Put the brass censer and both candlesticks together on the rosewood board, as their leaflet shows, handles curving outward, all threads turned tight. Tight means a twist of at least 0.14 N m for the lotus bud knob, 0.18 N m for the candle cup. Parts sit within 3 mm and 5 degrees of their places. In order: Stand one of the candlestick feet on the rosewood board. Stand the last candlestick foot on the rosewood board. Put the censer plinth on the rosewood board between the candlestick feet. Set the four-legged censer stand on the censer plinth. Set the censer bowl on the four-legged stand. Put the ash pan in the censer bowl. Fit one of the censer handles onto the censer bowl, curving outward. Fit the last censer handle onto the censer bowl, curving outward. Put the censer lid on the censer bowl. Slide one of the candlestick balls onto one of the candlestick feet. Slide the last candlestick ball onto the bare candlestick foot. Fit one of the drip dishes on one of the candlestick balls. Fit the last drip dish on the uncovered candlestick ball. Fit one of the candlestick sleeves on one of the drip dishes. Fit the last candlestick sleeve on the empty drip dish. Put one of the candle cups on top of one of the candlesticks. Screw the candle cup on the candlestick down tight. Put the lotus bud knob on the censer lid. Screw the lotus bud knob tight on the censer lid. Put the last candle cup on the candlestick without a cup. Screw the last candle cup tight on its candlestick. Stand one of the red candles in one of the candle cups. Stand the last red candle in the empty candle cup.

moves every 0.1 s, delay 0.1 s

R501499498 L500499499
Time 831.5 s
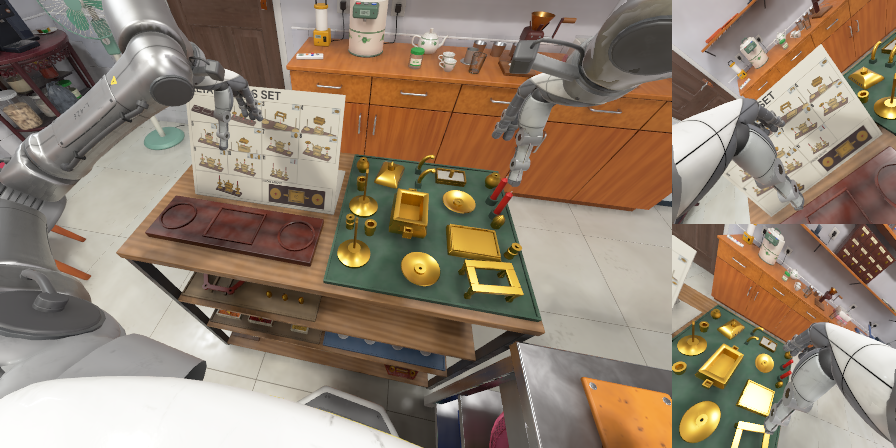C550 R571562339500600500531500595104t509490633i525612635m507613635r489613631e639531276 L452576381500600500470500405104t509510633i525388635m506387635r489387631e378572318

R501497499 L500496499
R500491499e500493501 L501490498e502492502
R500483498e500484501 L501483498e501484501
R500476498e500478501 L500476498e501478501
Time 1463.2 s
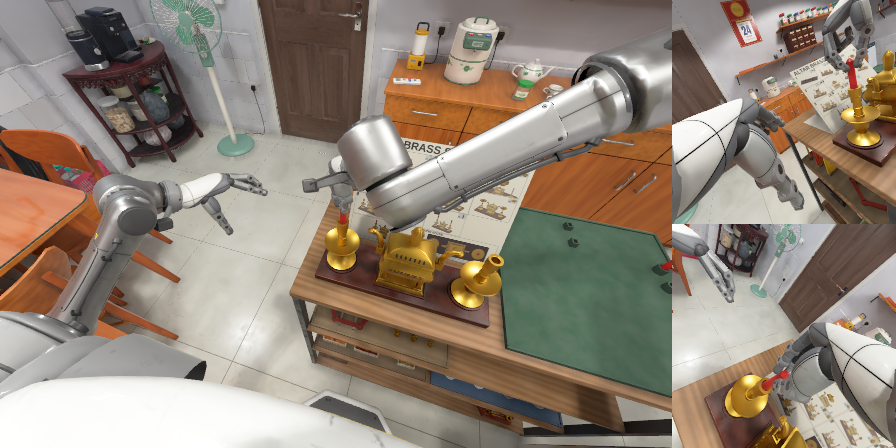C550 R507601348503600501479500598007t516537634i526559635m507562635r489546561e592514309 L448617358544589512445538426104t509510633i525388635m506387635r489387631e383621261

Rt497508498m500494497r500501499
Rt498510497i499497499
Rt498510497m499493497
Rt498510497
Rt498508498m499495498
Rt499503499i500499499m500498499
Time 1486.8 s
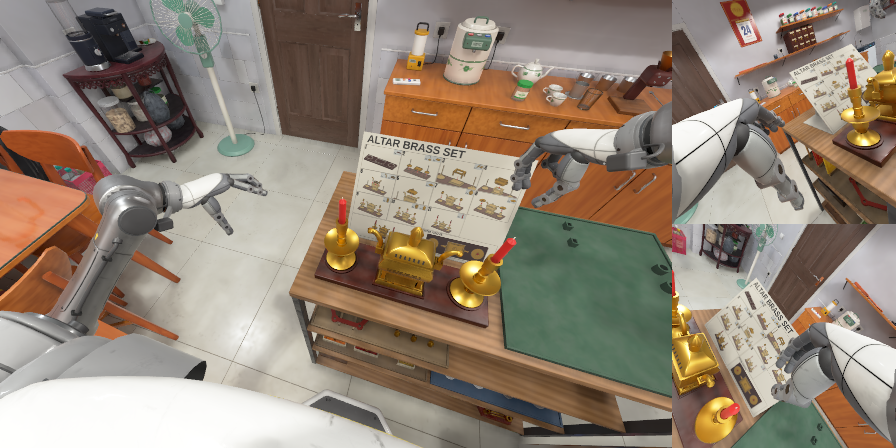C550 R589580336501600503480497598026t515529634i526571635m507572635r489543571e639491243 L448617358544589512445537426104t509510633i525388635m506387635r489387631e382621261

hold
hold
hold
hold
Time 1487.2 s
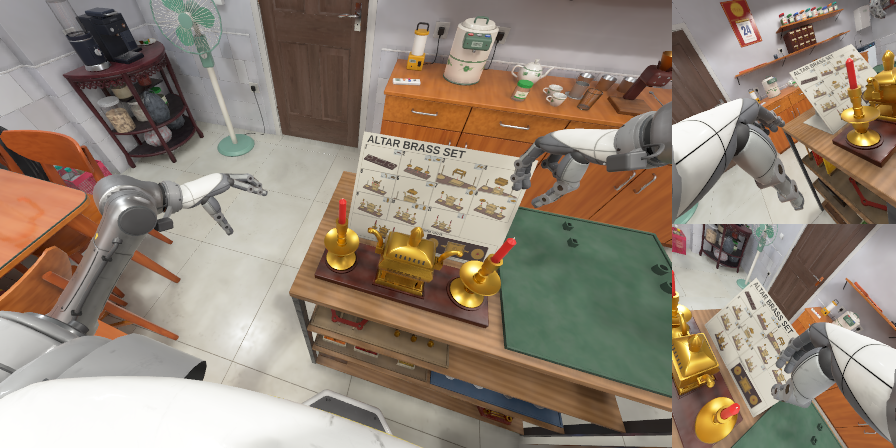C550 R589580336501600503480497598026t515529634i526571635m507572635r489543571e639491243 L448617358544589512445537426104t509510633i525388635m506387635r489387631e382621261

hold
hold
hold
hold
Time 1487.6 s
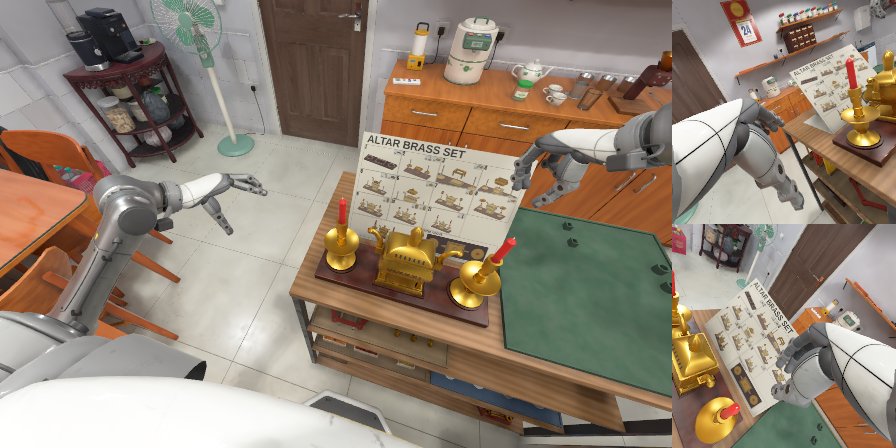C550 R589580336501600503480497598026t515529634i526571635m507572635r489543571e639491243 L448617358544589512445537426104t509510633i525388635m506387635r489387631e382621261

done
